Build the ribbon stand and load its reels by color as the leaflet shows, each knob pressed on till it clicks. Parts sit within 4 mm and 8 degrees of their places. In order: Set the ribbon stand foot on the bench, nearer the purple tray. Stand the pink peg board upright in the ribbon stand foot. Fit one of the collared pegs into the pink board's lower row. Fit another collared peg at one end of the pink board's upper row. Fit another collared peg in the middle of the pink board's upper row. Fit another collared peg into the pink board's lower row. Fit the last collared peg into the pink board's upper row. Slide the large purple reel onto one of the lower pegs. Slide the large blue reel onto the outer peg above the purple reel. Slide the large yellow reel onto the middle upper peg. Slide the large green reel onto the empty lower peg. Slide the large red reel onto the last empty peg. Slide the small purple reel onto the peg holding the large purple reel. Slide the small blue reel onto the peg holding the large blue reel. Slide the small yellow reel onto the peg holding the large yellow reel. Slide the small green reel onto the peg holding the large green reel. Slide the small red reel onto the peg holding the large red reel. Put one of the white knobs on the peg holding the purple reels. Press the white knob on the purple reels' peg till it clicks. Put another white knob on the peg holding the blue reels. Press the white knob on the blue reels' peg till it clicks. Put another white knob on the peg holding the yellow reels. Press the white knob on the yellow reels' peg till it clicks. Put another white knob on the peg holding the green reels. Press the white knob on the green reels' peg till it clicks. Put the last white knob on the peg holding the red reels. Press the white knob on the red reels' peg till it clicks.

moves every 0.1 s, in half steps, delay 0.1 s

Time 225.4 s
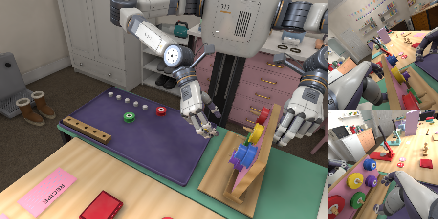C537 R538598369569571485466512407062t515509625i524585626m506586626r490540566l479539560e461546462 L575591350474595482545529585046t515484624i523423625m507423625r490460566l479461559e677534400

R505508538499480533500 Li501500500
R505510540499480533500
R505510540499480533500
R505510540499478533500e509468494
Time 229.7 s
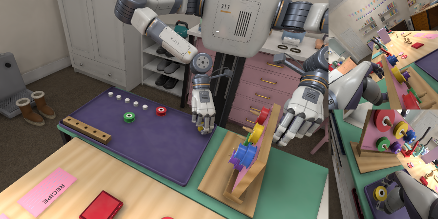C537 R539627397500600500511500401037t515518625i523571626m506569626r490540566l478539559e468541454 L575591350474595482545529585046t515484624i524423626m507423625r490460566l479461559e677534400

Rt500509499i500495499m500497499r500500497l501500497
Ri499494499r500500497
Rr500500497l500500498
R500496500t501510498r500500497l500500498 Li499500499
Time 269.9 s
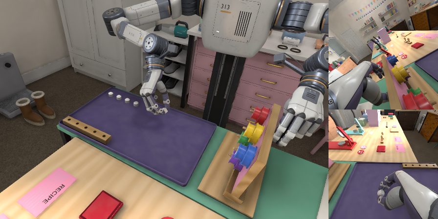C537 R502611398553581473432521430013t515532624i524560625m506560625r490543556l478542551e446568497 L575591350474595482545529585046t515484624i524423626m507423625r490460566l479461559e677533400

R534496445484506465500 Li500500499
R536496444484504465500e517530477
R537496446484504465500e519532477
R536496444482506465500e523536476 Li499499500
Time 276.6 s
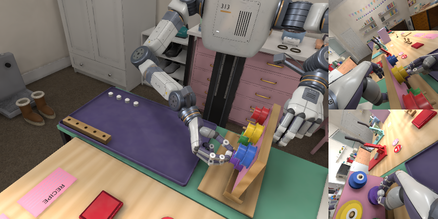C537 R545611351587508451453543423015t515531624i524561625m506561624r490543556l478542551e480598468 L575591350474595482545529585046t515484624i524423625m507423625r490460566l479461559e677533400

Ri500509500r500499504l500500503
Rm500505501l500499503
Rr500499507l501498506
Rr500499505
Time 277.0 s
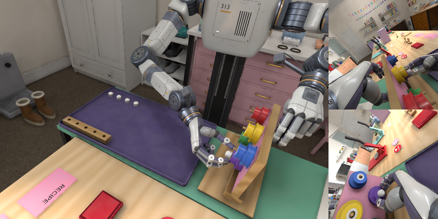C537 R546611351587508451453543423031t515524624i524570625m506570625r490542560l478541554e480598468 L575591350474595482545529585046t515484624i524423625m507423625r490460566l479461559e677533400

Rr500499505l500500503
R495500503l500500502
R487498507
R480498511500502500500
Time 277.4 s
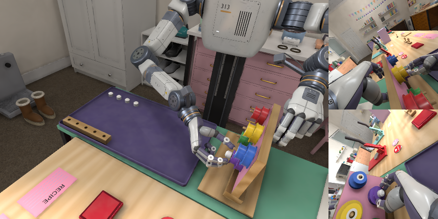C537 R545611351587508451453543423032t515523624i524570625m506570625r490540565l478539558e480598468 L575591350474595482545529585046t515484624i524423625m507423625r490460566l479461559e677533400

R476498512500504502500l501500501 Li499500500
R475502506500504502500e486496509
R475506491
R481510480
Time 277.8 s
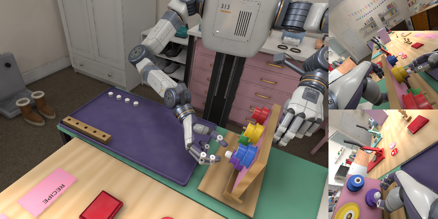C537 R540611352586509449450542424032t515523624i524570625m506570625r490540566l479539560e477598471 L575591350474595482545529585046t515484624i523423625m507423625r490460566l479461559e677533400

R489512478
R500510482 Li501500501
R507504488
R510502491
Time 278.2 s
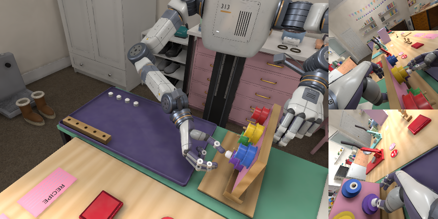C537 R538613348586509449451542424032t515523624i524570625m506570625r490540566l479539560e477595467 L575591350474595482545529585046t515484624i523423626m507423625r490460566l479461559e677533400

R509502494
R513502493t499501500
R515502492
R519504492t499503500
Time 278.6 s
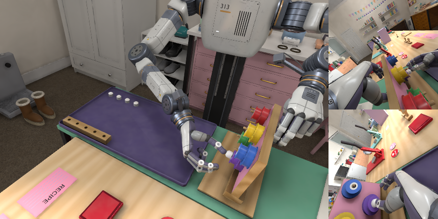C537 R539613347586509449451542424033t516522625i524570625m506570625r490540566l479539560e478594466 L575591350474595481545529585046t515484624i523423626m507423625r490460566l479461559e677533400

R522504491t499503500 Li501500499
R526504488t498504499
R528504487 Li502500499
R530504487t498505499
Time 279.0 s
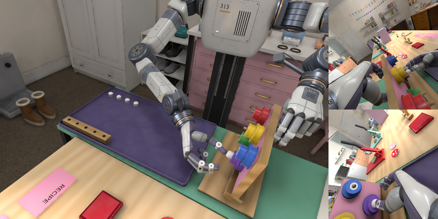C537 R539613347586508450451542424034t516521624i524570625m506570625r490540566l479539560e478594466 L575591350474595481544529585046t515484624i522423625m507423625r490460566l479461559e677533400

Rt498505500
Rt498505500 Li503499500
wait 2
Rt497500501i500504500m500505500 L498500500
R521504491t497499501 Li504499500
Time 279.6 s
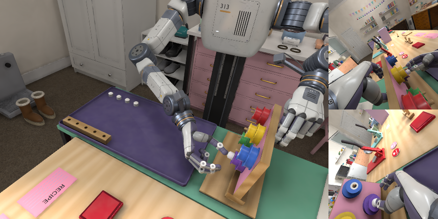C537 R540612347586508450452542423032t516523624i524570625m506570625r490540566l479539560e479594465 L575591350474595481544529585046t515484624i523423625m507423625r490460566l479461559e677533400

R505500503t497499501m500504500 L498500499i504499501
R484492518501502506500t497498501 L500500498
R458486539505500513500e455488535
R435484558509500521500t501498500e430468545
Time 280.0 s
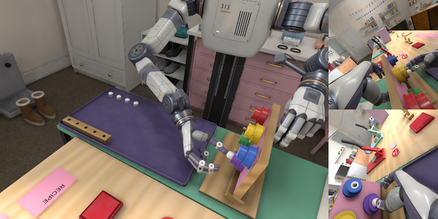C537 R539612348586510450451542424037t513522625i524574625m506574625r490540566l479539560e477594467 L576591350474595482545529585046t515484624i526422626m507423625r490460566l479461559e678533400

R434486569512498526500
R439490572515496531500t502499499 Li499501500
R445492572516494535500
R447492572517494537500
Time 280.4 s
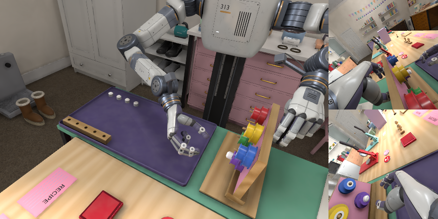C537 R526610361583529452444539426039t514520625i524574625m506575625r490540566l479539560e463587477 L575591350474595482545529585046t515484624i526422626m507423625r490460566l479461559e678534400

R447494572516494535500 Li498500499
R447494572518494535500e456442541
R447494574518494535500e460440540
R447492574517494537500 Li499500500
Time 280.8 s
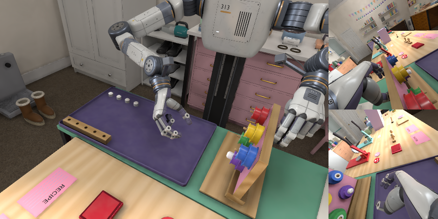C537 R515609376574554460438532429040t515519624i524574625m506575625r490540566l479539560e453577486 L575591350474595482545529585046t515484624i524423625m507423625r490460566l479461559e678534400

R447494574517494537500
R447494572518494535500
R447496572518494535500
R447496572519494537500
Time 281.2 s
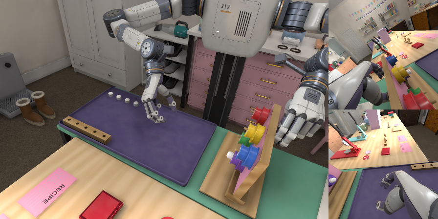C537 R503609391559575469433524430040t515519624i524574625m506575625r490540566l479539560e447567494 L575591350474595482545529585046t515484624i523423625m507423625r490460566l479461559e678533400

R449494571517494537500
R447496572517494537500e485462541
R449496571518494535500
R449496571518496535500 Li501500501
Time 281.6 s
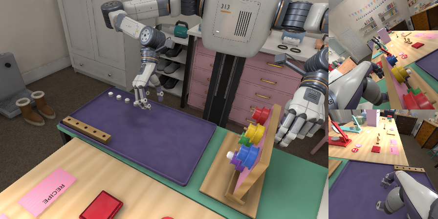C537 R492608407538591481430514430040t515519624i524574625m506575625r490540566l479539560e443560503 L575591350474595482545529585046t515484624i523423625m507423625r490460566l479461559e678534400

R449498571518496535500
R450500569516496535500
R453510564516494533500
R460526557515496527500
